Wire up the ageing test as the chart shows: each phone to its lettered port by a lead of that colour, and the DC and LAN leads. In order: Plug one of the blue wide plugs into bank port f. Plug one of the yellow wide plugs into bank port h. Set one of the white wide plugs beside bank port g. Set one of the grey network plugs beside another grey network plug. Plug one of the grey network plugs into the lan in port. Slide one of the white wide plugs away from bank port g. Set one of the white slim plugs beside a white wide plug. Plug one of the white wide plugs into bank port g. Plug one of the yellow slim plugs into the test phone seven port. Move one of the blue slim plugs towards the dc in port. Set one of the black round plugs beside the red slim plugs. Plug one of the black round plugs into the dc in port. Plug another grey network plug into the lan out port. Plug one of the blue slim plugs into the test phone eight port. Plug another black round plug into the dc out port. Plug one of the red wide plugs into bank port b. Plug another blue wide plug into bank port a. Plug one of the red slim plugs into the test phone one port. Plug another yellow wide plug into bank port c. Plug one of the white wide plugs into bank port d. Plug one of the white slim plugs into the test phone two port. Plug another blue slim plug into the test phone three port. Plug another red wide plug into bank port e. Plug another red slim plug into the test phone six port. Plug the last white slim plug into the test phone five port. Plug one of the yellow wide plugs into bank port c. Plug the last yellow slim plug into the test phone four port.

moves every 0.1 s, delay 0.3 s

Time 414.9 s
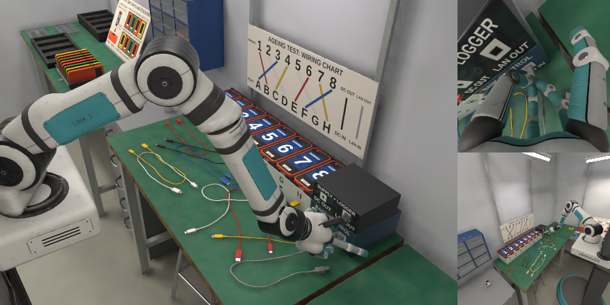C535 R568701439565565540444576466003t500493643i589471645m508507644r492508644l411471645e475572415

R501499500501500498500
R501499501502500496500
R501500502505500492500r504498498
R502500503507500489500
R503501502507500489500i501500500
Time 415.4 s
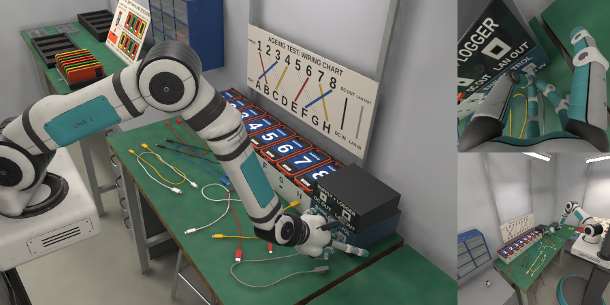C535 R568701439568560542449580468003t500493643i589471645m507508645r492508645l411471645e476574413

R505500503506500489500t500499501i503499499m498499498r502500499l497499499
R508499505506500489500i505498497l495498498
R509499506506500490500t500499501i506498497m497499499l494498497
R510499507506500491500i505498497l495498497
R510500507505500492500i504499498
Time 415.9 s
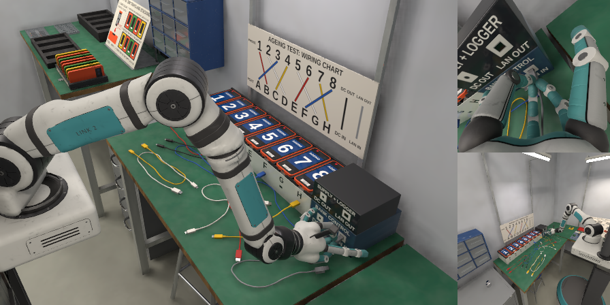C535 R568702439577543547463590477004t500493643i591471644m508508645r492508644l409471644e479580411

R508499506503499494500t500501500i501500500m497499500r504499500l499500499
Rt500502499i498501501m497499500l502501501
R508498506501500498500i495501502r505499500l505501503
Ri496501502m497499499l505501503
Ri496501502r504499499l505501502
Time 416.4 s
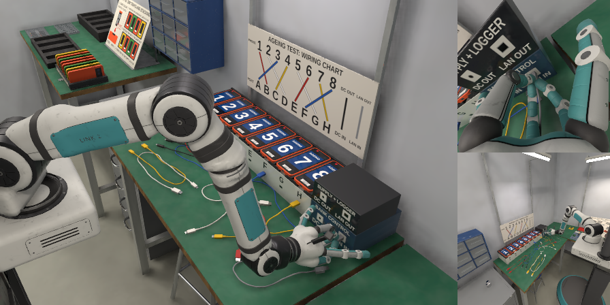C535 R569702440581531550474595484003t500492644i597469641m507506644r491507644l404469641e482588411

Rl503501502
Ri497501501l502501501
Ri498501501m496500500
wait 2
R508497505500499499500
R506497504500499500500
